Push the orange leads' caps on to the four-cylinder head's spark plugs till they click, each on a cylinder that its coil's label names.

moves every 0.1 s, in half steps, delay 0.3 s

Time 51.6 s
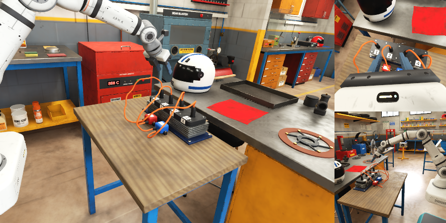C524 R504564504536577553583501444051e413494416

done
